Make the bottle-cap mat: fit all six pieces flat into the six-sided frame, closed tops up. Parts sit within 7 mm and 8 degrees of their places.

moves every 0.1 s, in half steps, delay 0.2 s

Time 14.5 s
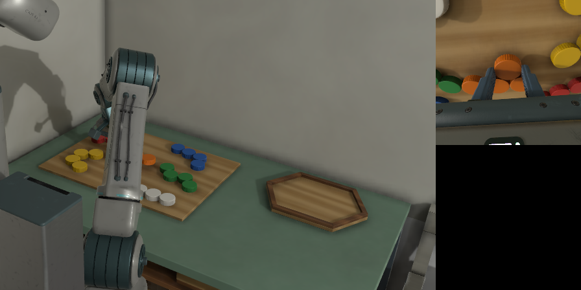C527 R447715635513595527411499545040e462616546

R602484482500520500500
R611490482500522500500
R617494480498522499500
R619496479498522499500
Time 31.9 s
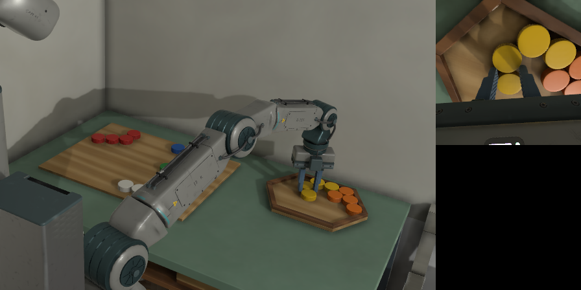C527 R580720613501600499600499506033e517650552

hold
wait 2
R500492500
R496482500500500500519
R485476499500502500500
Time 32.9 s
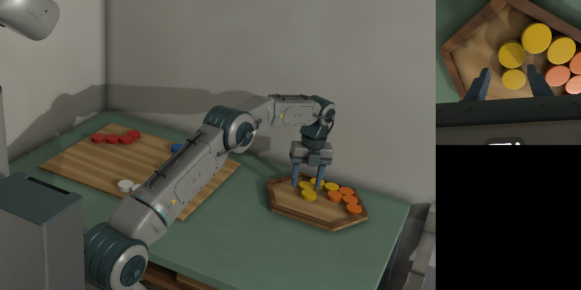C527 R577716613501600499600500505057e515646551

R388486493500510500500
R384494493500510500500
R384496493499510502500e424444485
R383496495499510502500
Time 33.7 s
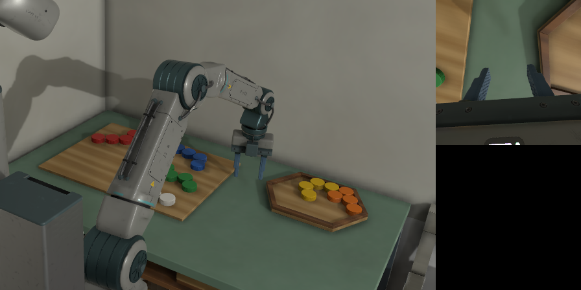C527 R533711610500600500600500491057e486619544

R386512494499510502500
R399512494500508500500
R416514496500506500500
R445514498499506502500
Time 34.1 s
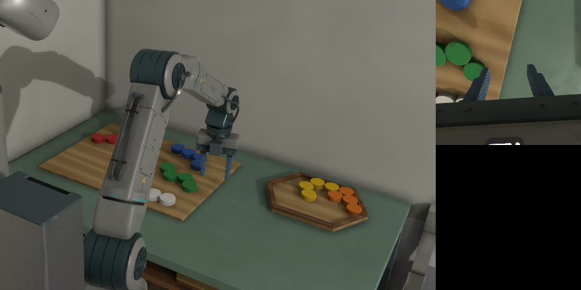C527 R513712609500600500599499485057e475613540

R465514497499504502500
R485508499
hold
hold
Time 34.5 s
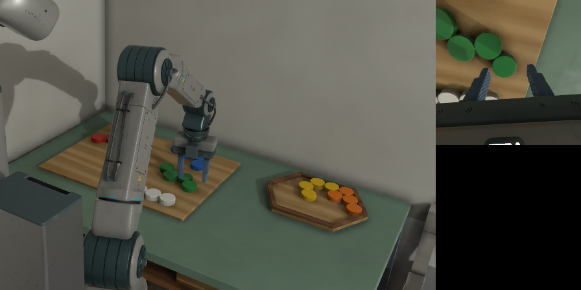C527 R497715609500600499598499480057e469611539

hold
R499504502
R499508502
R499510502
R499510502
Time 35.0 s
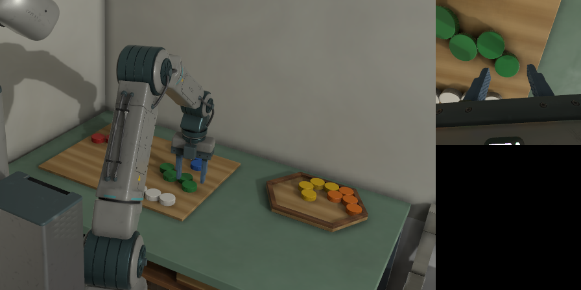C527 R497716609500600499598500480057e469611539

R499510502
R499508502
R500508500
R500510500
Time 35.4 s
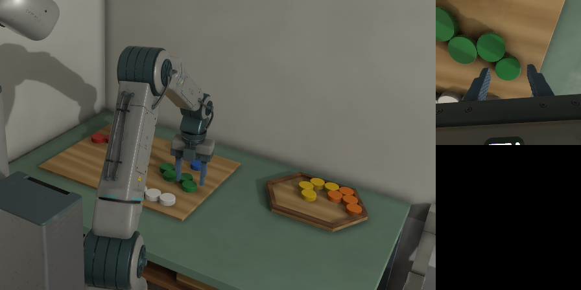C527 R496718609500600499598500480057e469612540

R500512500
R500510500
hold
hold
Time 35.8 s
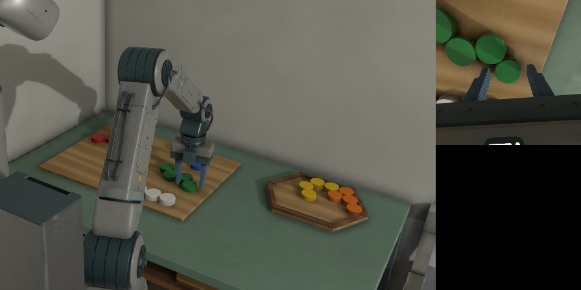C527 R496720609500600499598500480057e469613541

R500500500500500500480
hold
hold
R500500500500500500494
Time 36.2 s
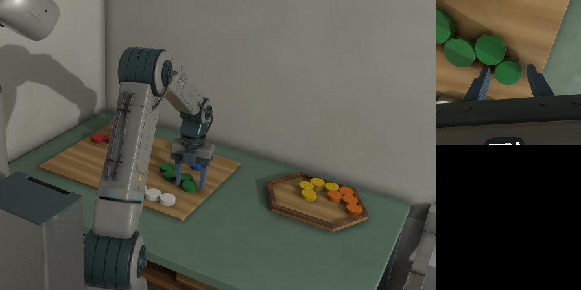C527 R496721609500600499598500480045e470613542

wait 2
R500482500
R503464499
R515460497
R532470492500502500500
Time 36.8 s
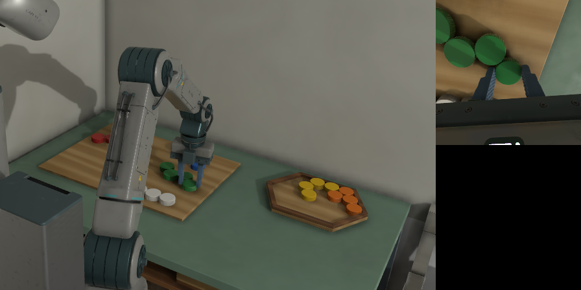C527 R496719609500600499598500480040e469613541

R559476486500504500500
R582476482500506500500
R600480478500508500500
R609490478500508500500
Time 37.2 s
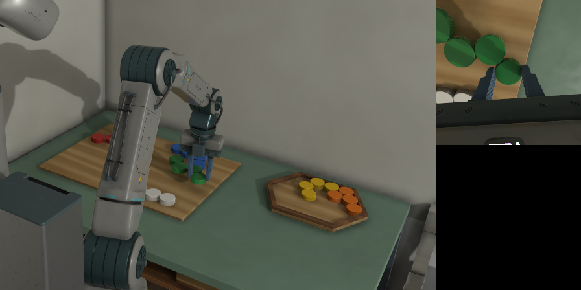C527 R504712607500600499598499478040e471611538

R612494476500508500500
R615498475500510500500
R613498474500510500500e546522511
R614498477501508498500
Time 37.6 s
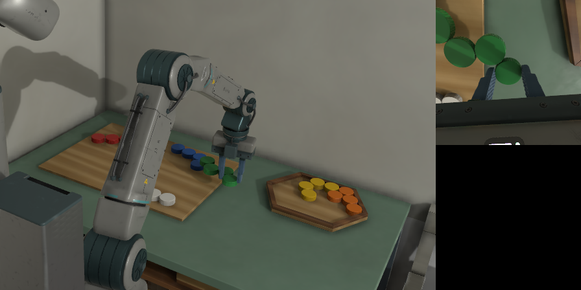C527 R526710603500600499596500473040e480612538

R612498476501508498500
R612498476501508498500
R612498476500508500500
R614498477500508500500
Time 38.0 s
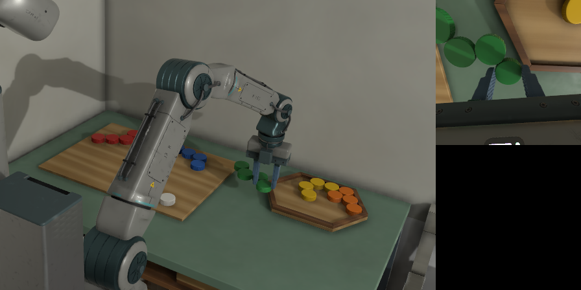C527 R550709598500600499594500467040e490617540

R615502475500510500500
R612504476501510498500
R612508476501508498500
R610510477501508498500
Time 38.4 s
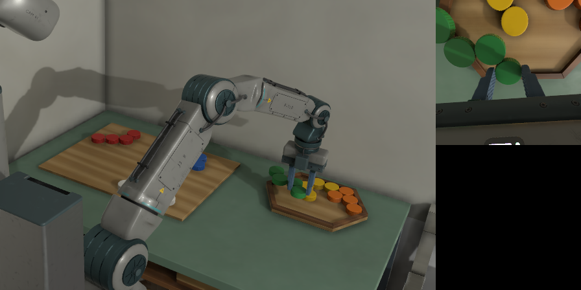C527 R573709593500600499592500461040e504625542

R600514478500508500500
R579514483
R554516488501504498500
R533514493
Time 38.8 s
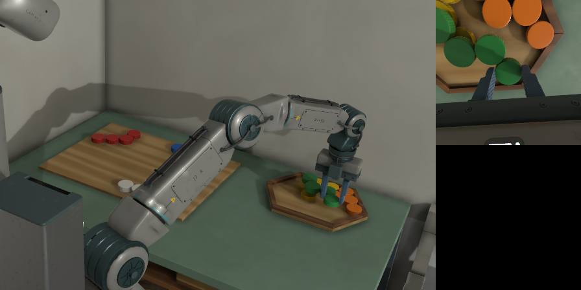C527 R594711588500600499590499456040e519638542

R515508497
hold
R500500500
hold
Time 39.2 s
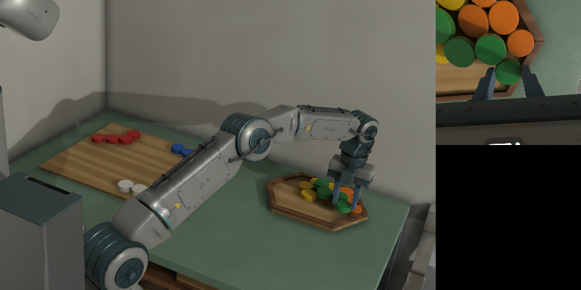C527 R600714587501600499589499455040e525646541

hold
R500502500
R499506502
R499508502
R497508501
R498506499
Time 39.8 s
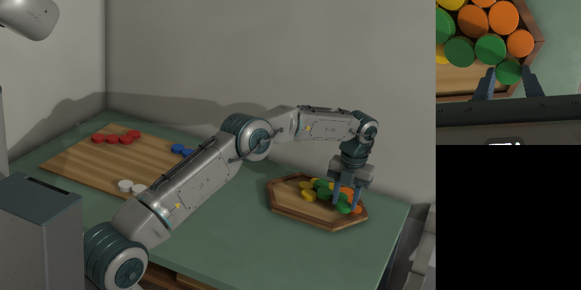C527 R600714587501600499589499455040e525646541

R500508500
R500510500
R500512500499502502500
R500510500
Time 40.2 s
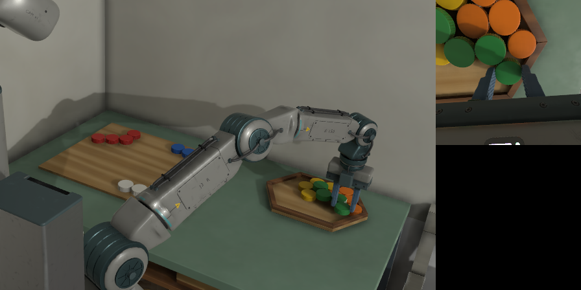C527 R600716587501600499589499455040e525646541

R500510500
R500510500
R500510500
R500508500
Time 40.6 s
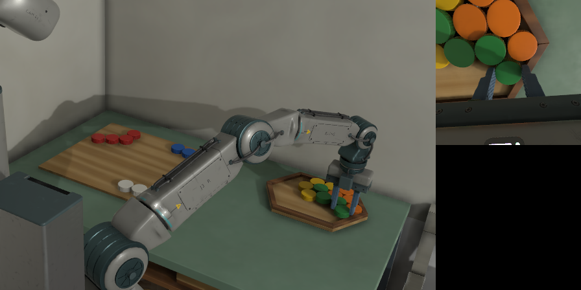C527 R600718587500600499589499454040e526647542

hold
hold
R500500500500500500510
R500500500500500500505
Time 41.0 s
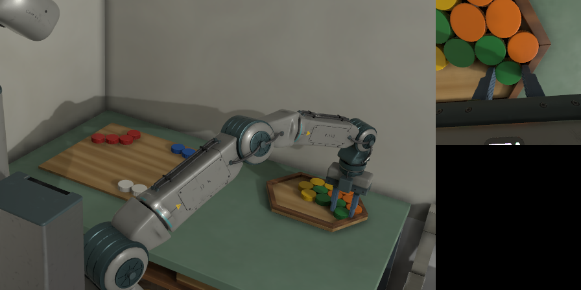C527 R600720587500600499589499454040e526648542

hold
hold
hold
hold
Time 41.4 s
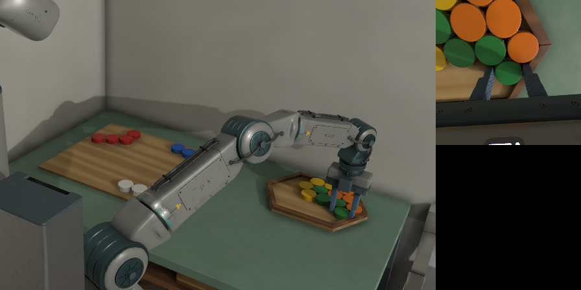C527 R600720587500600499589499454045e526648542

hold
R500490500
R497482501500500500512
R487476507503498499500
R473476517503496499500
R448472534504494497500
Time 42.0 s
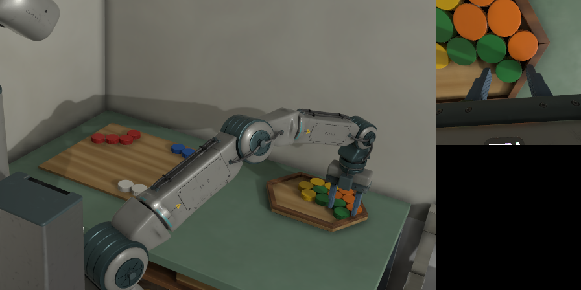C527 R599718587500600499589499454057e526647542

R430474547504494497500
R414480556506492497500e434448517
R406490559506490497500e432452518
R402494561506490497500
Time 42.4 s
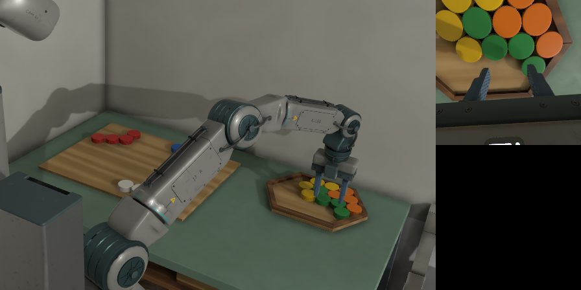C527 R588712595502600502591499458057e518639543

R401496563506490497500
R401498563507490499500
R401498563507490499500
R402496561508490498500
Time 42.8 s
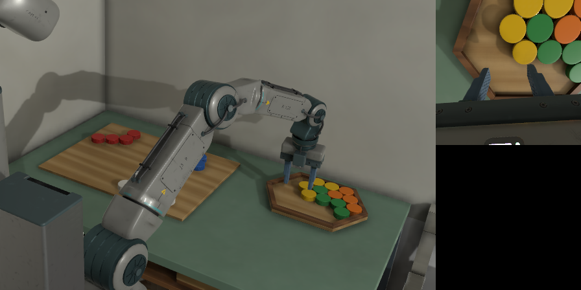C527 R568712607504600507593499464057e505630546

R401498563508490498500
R401498563507490499500
R402498561505490498500
R402498561507490499500
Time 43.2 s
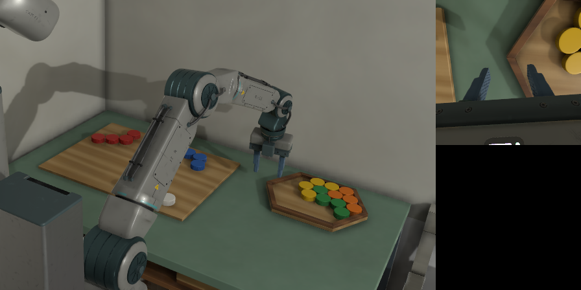C527 R548711620504599513596499471057e494625547

R399498562508490498500
R401498563507490499500
R401498563507490499500e451502519
R402498561507490499500
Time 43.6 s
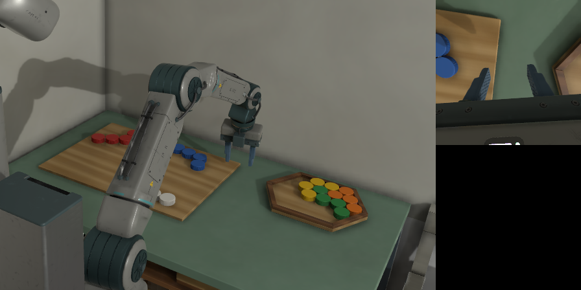C527 R528711632505598518598499478057e485623550

R402498561508490498500
R401498563508490498500
R401498563507490499500
R401498563507488499500
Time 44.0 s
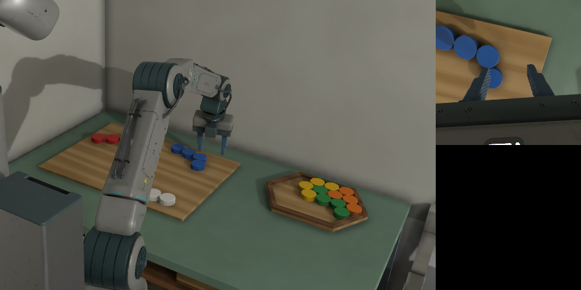C527 R508710645504597523599499485057e476624554

R401498563509490500500
R401496563509490500500
R401498563509490500500
R402500561507490499500
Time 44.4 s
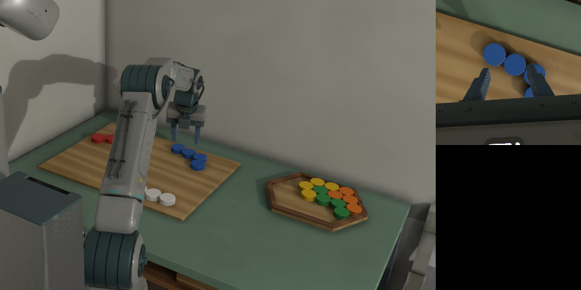C527 R488710658503596529600500492057e468628558

R400506560507490499500
R399510562509490500500
R404512562509490500500
R415512554506490501500
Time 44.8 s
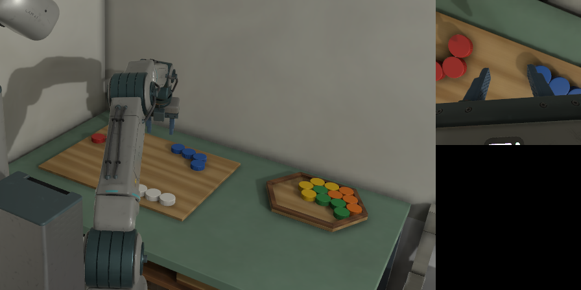C527 R467710670501594533600499499057e460636564

R429514544506492501500
R453514529
R470514518504496500500
R488508510
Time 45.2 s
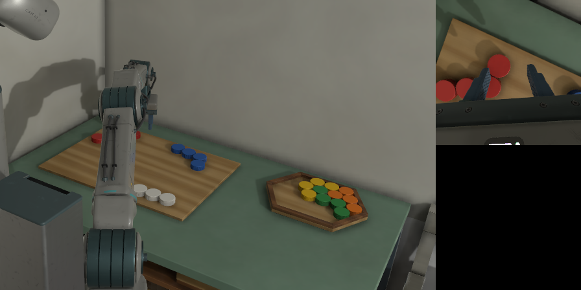C527 R451713681499593538600500505057e453648571

R496504503
hold
hold
hold
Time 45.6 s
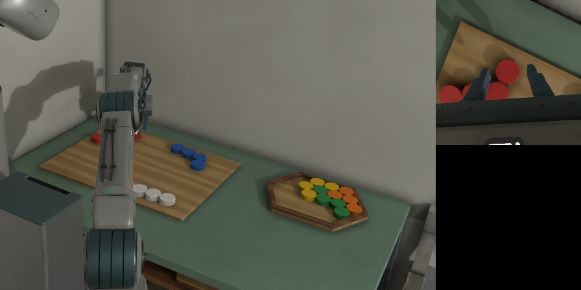C527 R448715682498592539600499506057e452651572

R499504502
R498508504
R498512504
R499510502
R500510500
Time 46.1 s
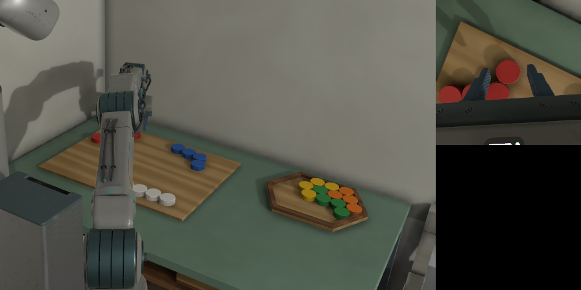C527 R448716683498592539600499506057e452652573

R500512500
R500512500
R500512500
R500510500
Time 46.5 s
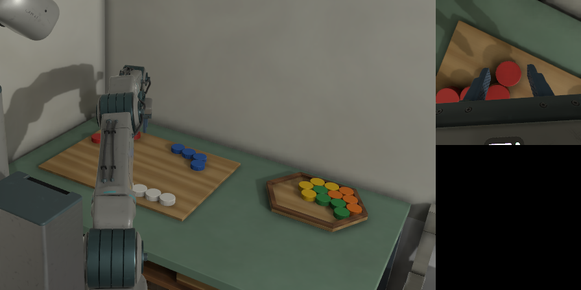C527 R448718683498592539600499506057e452653573

hold
hold
R501498498500502500479
hold
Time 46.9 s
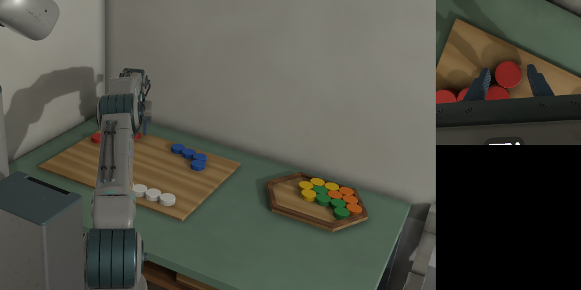C527 R448720683498592539600499506057e452653573

R500500500500500500500
hold
hold
R500500500500500500495
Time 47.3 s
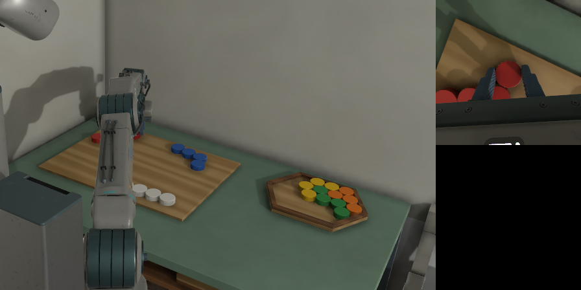C527 R448720683498592539600499506040e452653573

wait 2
R500482500
R504466497500502500500
R514460491500508500500
R527470483500518500500
R550474470500532500500
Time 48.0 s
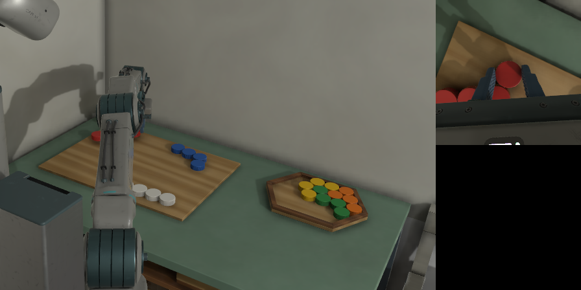C527 R448717683498592539600499506040e452652573

R570476458500544500500
R585480446500552500500e488442467
R593490440498558499500
R596494438498562499500
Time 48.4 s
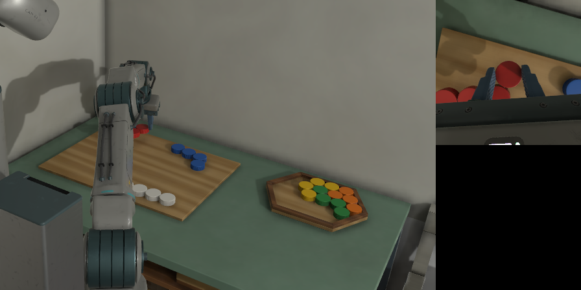C527 R457711677506592539599500485040e451643568

R598496439498562499500
R598498439498562499500
R594500437498562499500
R594498437500562500500
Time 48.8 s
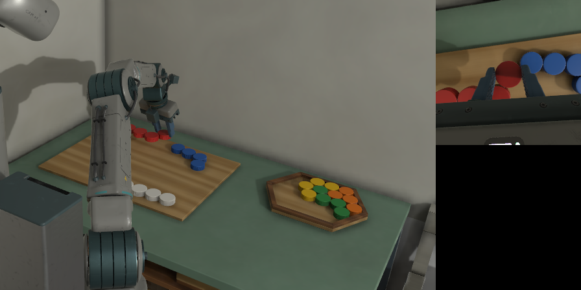C527 R476709665521592533584500446040e449634562

R595496435500562500500
R595498435500562500500
R594500437498562499500
R594500434498562499500
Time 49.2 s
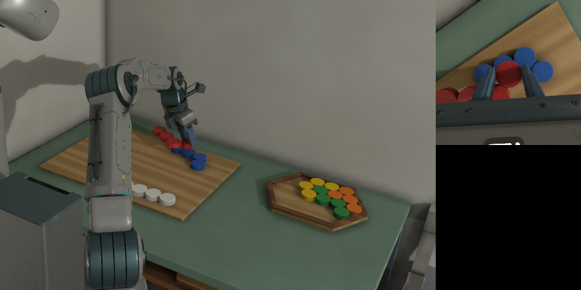C527 R496709652533592521553500415040e449632560

R594498434498560499500
R592498433500560500500e522516514
R591498435500562500500
R590500437499562502500
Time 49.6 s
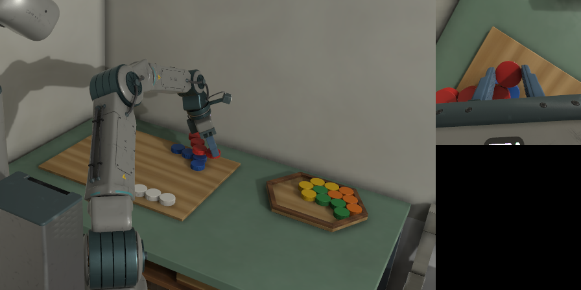C527 R515709639539592505513500401040e452633561

R590498437499562502500
R591500435500560500500
R588504436498560499500
R588508436498560499500
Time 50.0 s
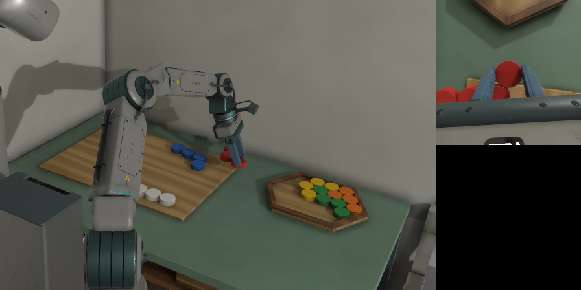C527 R533709626536592488469500405040e460637565

R587514438500560500500
R576514445500554500500
R563514454500544500500
R541514470500530500500
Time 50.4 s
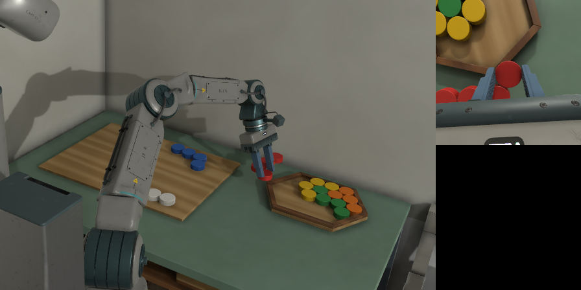C527 R551710613528592473432499426040e473643568

R525514479500518500500
R511508492
hold
R500500500500500500500
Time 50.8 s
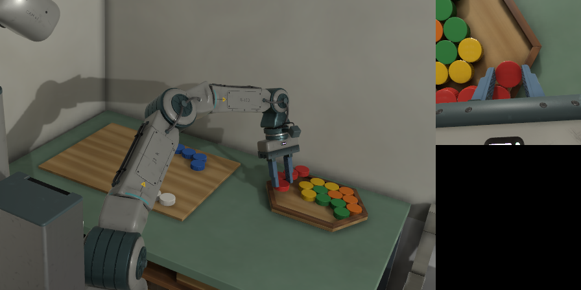C527 R561713606521592468417499444040e482648568

hold
hold
R501502498
R502504496500502500500
R501508498
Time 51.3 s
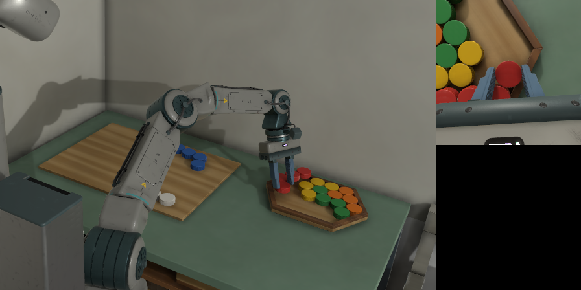C527 R561713606521592467416499445040e483648569

R500510500
R498510499
R500510500
R500510500
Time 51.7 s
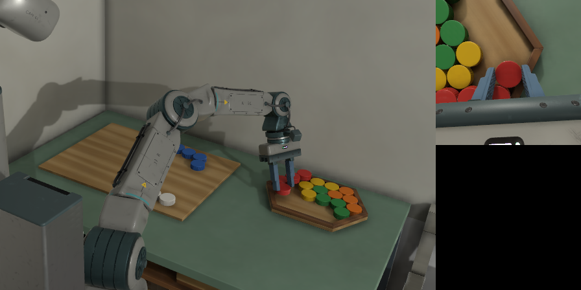C527 R561715606520592467416499446040e483649569

R500510500
R500510500
R500510500
hold
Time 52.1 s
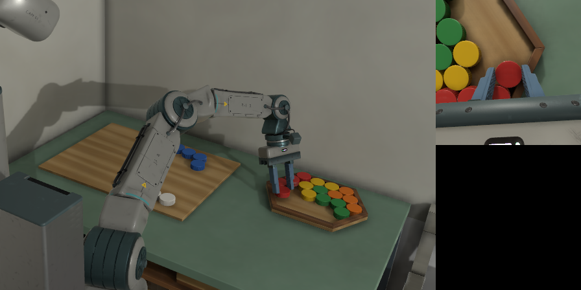C527 R561717606520592467416499446040e483650569

hold
hold
R500500500500500500510
R500500500500500500505
hold
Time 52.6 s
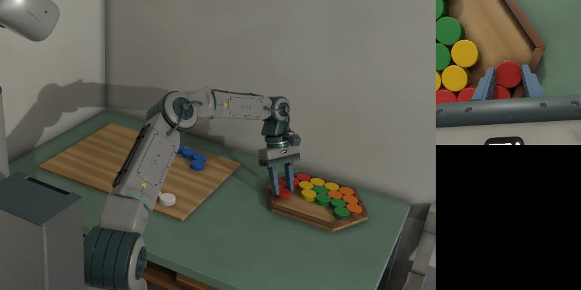C527 R561718606520592467416499446040e483650569

hold
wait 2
R500488500
R498476499500500500505
R486470497502498501500
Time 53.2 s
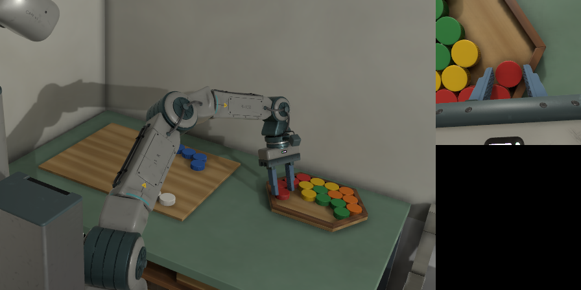C527 R561718606520592467416499446045e483650569

R468472497504494502500
R441472496507488504500e439450486
R420472494509484505500
R398480491510482507500
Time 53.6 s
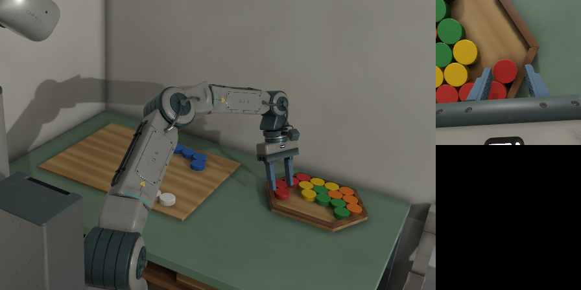C527 R559714605520593468417499444050e480646568

R390488489509482509500
R386496489511480510500
R385498491511480510500
R386500489511480510500
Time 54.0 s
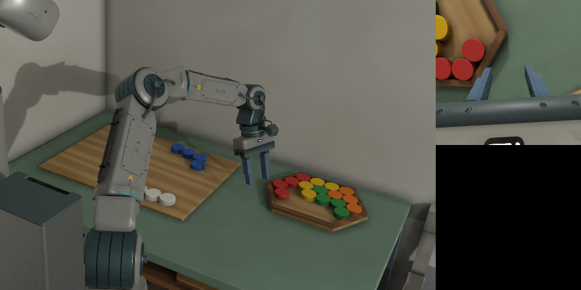C527 R540710604519595477424500435050e464632562

R386500489508480511500
R384498488508480511500
R383498490508480511500
R386502489508480511500
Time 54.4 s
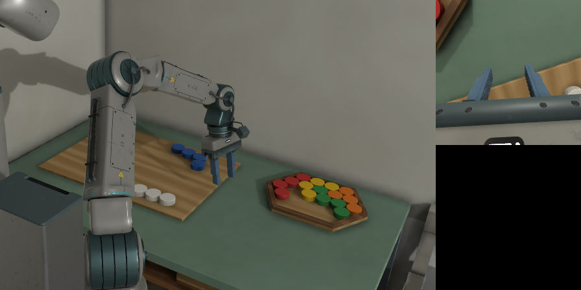C527 R516710601515598487435500424050e451620550

R386506489507480513500
R384512488507480513500
R387514488507480513500
R399516490505482512500
